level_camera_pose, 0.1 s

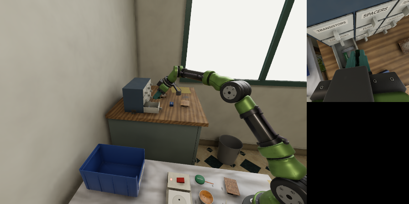R 18 313 771, -51 79 34, 37 -16 92, 12. Camera 405, 0 42 91, 100 0 0
R505578443449579534537484592012

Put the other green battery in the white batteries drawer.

R500581441446579530529483594000
